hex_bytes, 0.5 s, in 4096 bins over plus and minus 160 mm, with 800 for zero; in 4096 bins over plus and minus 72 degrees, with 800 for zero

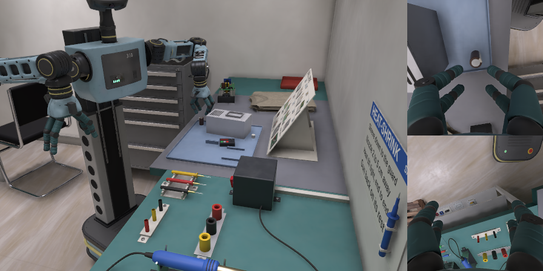R -395 383 818, 0 100 0, 60 0 80, 112, tips 19 -66 131, 19 66 131, -19 66 131, -19 -66 131. L -15 529 1444, 7 99 13, -89 0 46, 37, tips 18 26 131, 19 -27 131, -19 -26 131, -19 26 131. Base. Camera 602, -1 42 91, 100 2 0

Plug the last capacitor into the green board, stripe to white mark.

80080080080080080000080080080080080080080080080080080080082A81093D7F58027ECAC3800800800800800800800800800800800800800800800
